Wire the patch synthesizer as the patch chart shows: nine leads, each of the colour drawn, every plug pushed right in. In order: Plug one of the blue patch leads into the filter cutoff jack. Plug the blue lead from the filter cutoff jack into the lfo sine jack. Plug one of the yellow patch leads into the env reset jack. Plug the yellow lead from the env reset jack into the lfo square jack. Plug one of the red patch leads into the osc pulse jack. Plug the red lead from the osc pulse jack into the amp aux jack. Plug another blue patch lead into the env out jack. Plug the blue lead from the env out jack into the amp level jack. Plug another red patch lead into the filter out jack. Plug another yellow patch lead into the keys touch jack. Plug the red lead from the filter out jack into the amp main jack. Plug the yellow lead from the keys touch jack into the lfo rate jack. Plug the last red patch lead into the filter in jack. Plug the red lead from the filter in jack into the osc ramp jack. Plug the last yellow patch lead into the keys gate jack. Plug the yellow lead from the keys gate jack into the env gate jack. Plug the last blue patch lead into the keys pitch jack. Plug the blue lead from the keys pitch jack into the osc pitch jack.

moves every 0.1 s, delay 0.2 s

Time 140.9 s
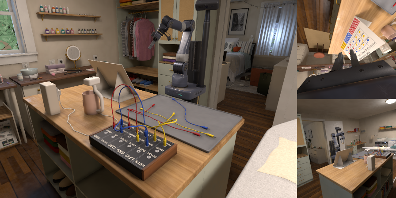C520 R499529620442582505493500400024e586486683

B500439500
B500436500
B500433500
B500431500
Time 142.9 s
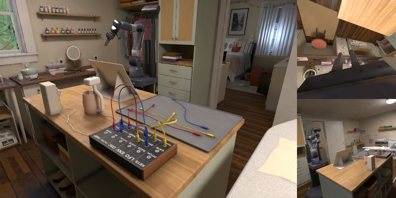C520 R389529720442582505492500400024e477486783

B500454500
B500458500
B500463500
B500468500
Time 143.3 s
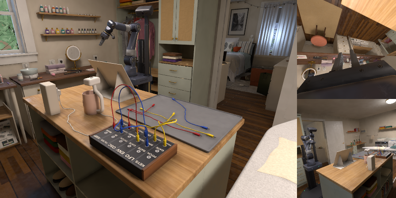C520 R374529734442582505492500400024e462486797

B500473500
B500478500
B500484500
B500489500
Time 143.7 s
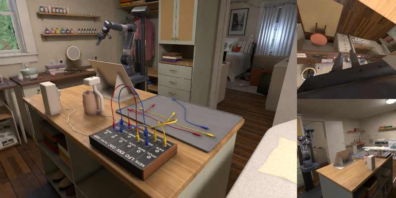C520 R365529742442582504492500400024e453486805

hold
hold
hold
hold
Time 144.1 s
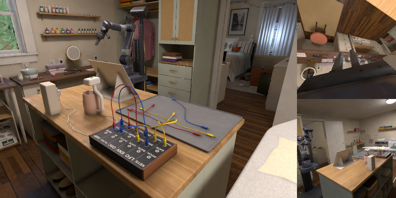C520 R363529744442582505492500400024e451486807

hold
hold
B500497504
B500493511
B500489518
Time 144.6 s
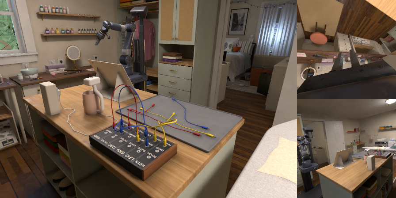C520 R364529743442582504493500400024e450486807

B501485524
B501480531
B501476537
B502470545
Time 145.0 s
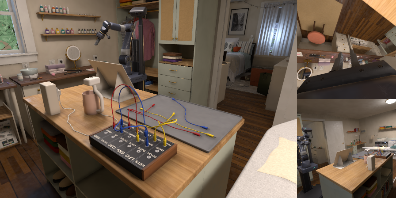C520 R363529741442582501500501400024e445486812

B502466550
B502464555
B502462558
B503459563
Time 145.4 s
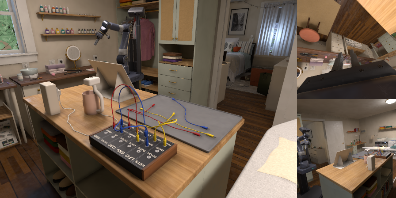C520 R363528739442581491515500401024e434486821

B503457567
B504455572
B505453576
B505452579
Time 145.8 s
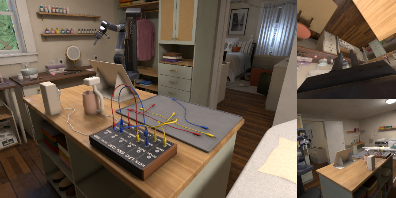C520 R359529734445581480534500406024e415486827

B505450581
B505448584
B505447584
B505445587
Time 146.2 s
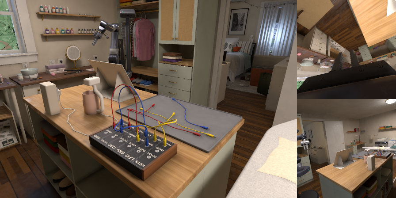C520 R359528728452581468556500417024e390486832

B504445586
B504447584
B505448583
B506449581
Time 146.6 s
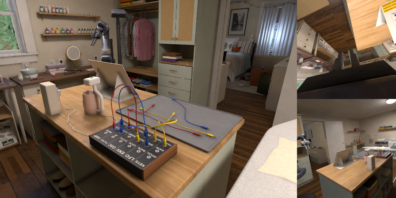C520 R360529722462581456575500434024e362486832

B506451579
B505452576
B504454573
B503455571
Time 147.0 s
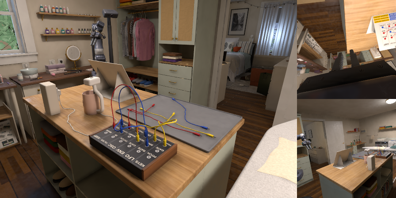C520 R363529716473582449589500454024e338486824

B503458566
B503461561
B503464556
B502468551
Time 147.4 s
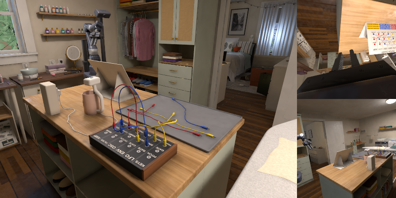C520 R366529712484582444596500473024e320486812

B502472546
B501475539
B501479533
B500483526
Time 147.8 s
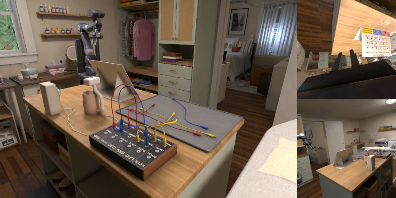C520 R369529709492582443599500487024e309486803

B498487519
B497492512
B497496507
B497497502
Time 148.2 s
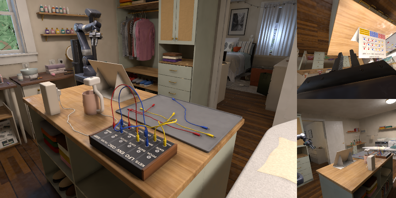C520 R370529707496582442600500493024e304487797

B497494500
B498488500
B499481500
B499475500
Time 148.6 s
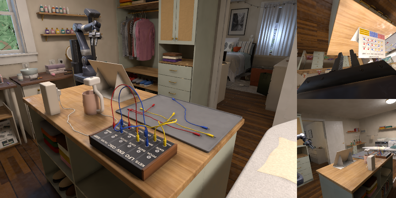C520 R368529707496582442600500493024e301487795

B499470500
B499464500
B500459500
B500454500
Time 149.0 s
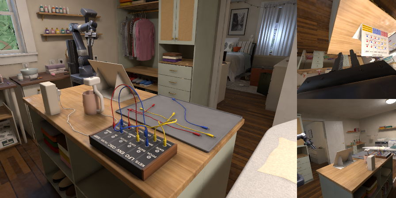C520 R359529697496582442600500493024e293486785

B500449500
B502445501
B503442501
B503438500
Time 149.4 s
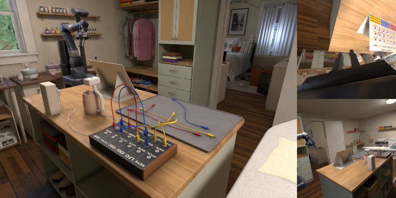C520 R343529680496582442600500493024e279486767

B501435500
B500432500
B500429500
B500429500
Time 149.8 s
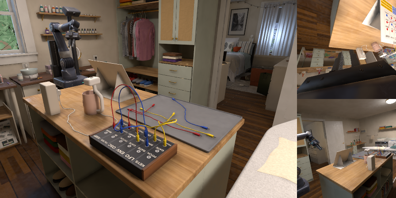C520 R326529659496582442600500493024e260486746

B500427500
B500427500
B500426500
B499427500
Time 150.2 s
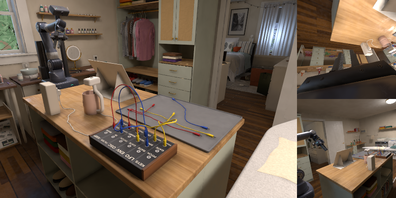C520 R304529635496582442600500493024e239486723

B500428499
B502428499
B503429499
B502433499
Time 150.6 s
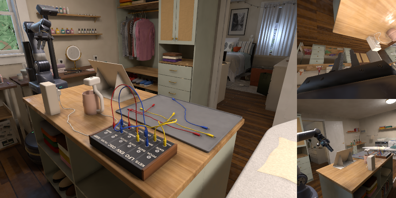C520 R283529613496582442600500493024e219486700

B501436499
B500440499
B500443499
B500448500
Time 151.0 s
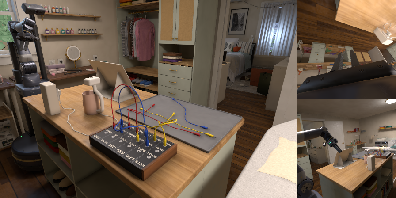C520 R264529592496582442600500493024e200486679

B500452500
B500457500
B500462500
B500468500
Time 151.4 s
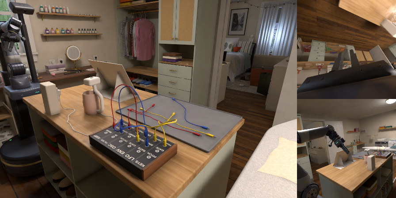C520 R250529576496582442600500493024e186486663

B500473500
B500479500
B500484500
B500491500
